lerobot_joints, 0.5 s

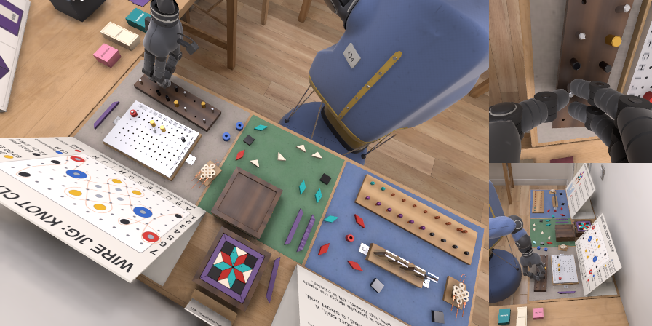R joints 144 41 -127 122 -68 19 132, 691 -246 46, 25 -2 -97, 82 53 21, 0, tips 0 -13 176, 15 9 177, -15 8 177. Torso joints 325. Base. Camera 757 255 634, -22 -26 -94, -86 50 6
{"j1.pos": 143.7, "j2.pos": 41.3, "j3.pos": -126.9, "j4.pos": 121.6, "j5.pos": -68.5, "j6.pos": 18.9, "j7.pos": 132.1, "grip.pos": 0, "thumb_x.pos": 0.0, "thumb_y.pos": -13.0, "thumb_z.pos": 175.6, "index_x.pos": 15.2, "index_y.pos": 8.7, "index_z.pos": 177.0, "middle_x.pos": -15.2, "middle_y.pos": 8.0, "middle_z.pos": 176.5, "t1.pos": 325.0, "forward.pos": 0.0, "left.pos": 0.0, "turn_left.pos": 0.0}

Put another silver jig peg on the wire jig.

{"j1.pos": 143.9, "j2.pos": 37.5, "j3.pos": -126.0, "j4.pos": 115.5, "j5.pos": -66.4, "j6.pos": 23.2, "j7.pos": 121.8, "grip.pos": 0, "thumb_x.pos": 0.0, "thumb_y.pos": -11.2, "thumb_z.pos": 174.9, "index_x.pos": 15.2, "index_y.pos": 6.7, "index_z.pos": 177.0, "middle_x.pos": -15.2, "middle_y.pos": 7.8, "middle_z.pos": 176.4, "t1.pos": 324.6, "forward.pos": 0.1, "left.pos": 0.0, "turn_left.pos": 0.0}
